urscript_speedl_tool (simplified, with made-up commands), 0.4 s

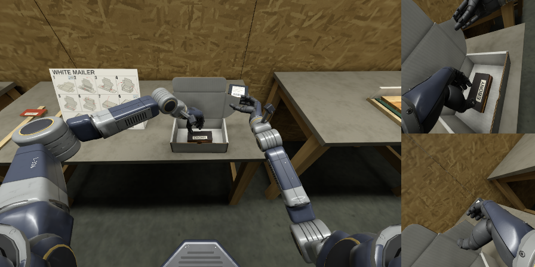R 168 403 553, -70 9 71, 71 0 70, 65, tips 15 7 125, 21 87 126, 4 87 126, -13 88 122, -27 87 110. L -23 499 474, 2 100 -1, -70 1 -71, 30, tips 15 -24 125, 21 -70 126, 4 -69 125, -13 -70 122, -28 -72 110. Base. Head 0 48. Camera 590, 0 74 67, 100 0 0

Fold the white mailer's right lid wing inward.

right: speedl(in_tool([0.000, 0.000, 0.000, 0.00, 0.00, 0.00]), a=5)
right: rq_move(81)
right: set_thumb([0.000, 0.000, 0.000])
right: set_index([0.000, 0.000, 0.000])
right: set_middle([0.000, 0.000, 0.000])
right: set_ring([0.000, 0.000, 0.000])
right: set_little([0.000, 0.000, 0.000])
left: speedl(in_tool([0.008, -0.002, 0.059, -0.01, -0.05, 0.42]), a=5)
left: rq_move(174)
left: set_thumb([0.000, 0.000, 0.000])
left: set_index([0.000, 0.000, 0.000])
left: set_middle([0.000, 0.000, 0.000])
left: set_ring([0.000, 0.000, 0.000])
left: set_little([0.000, 0.000, 0.000])
set_base([0.000, 0.000, 0.000])
set_head([0.00, 0.00])
